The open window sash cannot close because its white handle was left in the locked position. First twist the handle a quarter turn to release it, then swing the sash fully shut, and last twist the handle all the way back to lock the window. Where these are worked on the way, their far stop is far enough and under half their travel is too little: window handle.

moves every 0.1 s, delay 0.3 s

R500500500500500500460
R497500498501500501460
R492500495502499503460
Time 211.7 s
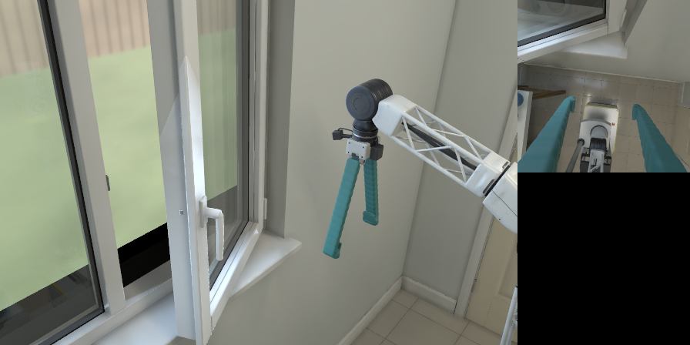C528 R568702533500600500566500575190e657648455

R484500490504498507500
R474500485506497512460
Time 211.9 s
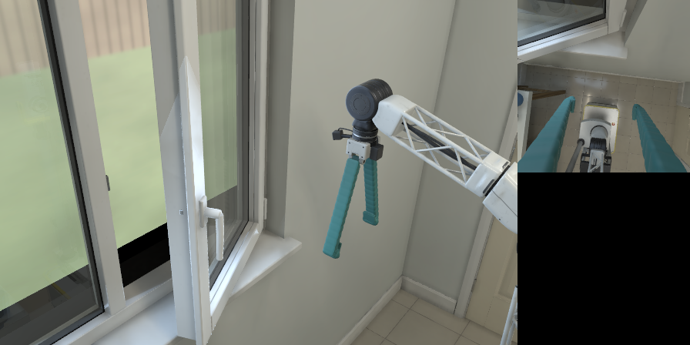C528 R568702533500600500566500575190e657648455

R468497480507496515460
R464495478508495517460
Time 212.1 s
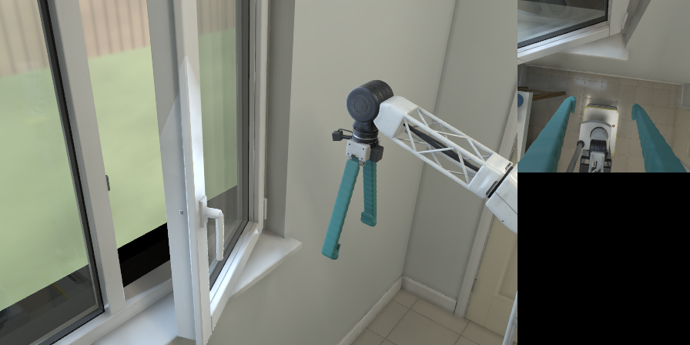C528 R566702531498600502565500576183e658648454

R463492477508495518460
R464489476508495518460
